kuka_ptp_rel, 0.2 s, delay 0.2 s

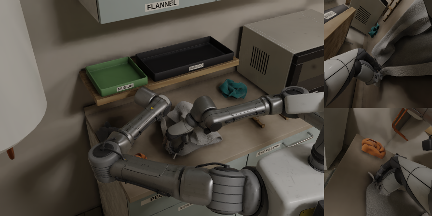R joints 80 15 -77 95 70 -49 15, 537 246 16, 0 2 -100, 11 99 2, 4, tips 18 45 129, 24 65 133, 6 67 133, -11 68 131. L joints 54 63 -53 103 69 -47 -15, 736 269 54, 35 11 -93, -48 87 -8, 1, tips 17 -44 134, 25 -61 135, 6 -62 136, -11 -55 132. Torso joints 661. Base. Camera -419 521 996, 78 -18 -61, -23 -97 -1

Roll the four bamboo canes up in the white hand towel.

R: PTP_REL {A1 -0.03, A2 0.16, A3 0.01, A4 0.26, A5 -0.07, A6 -0.04, A7 0.11}
R: GRIP(0.0)
R: SET_thumb({thumb_x -0.1, thumb_y 0.3, thumb_z 0.0})
R: SET_index({index_x -0.2, index_y -2.2, index_z -0.6})
R: SET_middle({middle_x 0.0, middle_y -1.3, middle_z -0.6})
R: SET_ring({ring_x 0.0, ring_y -3.1, ring_z 0.1})
L: GRIP(0.0)
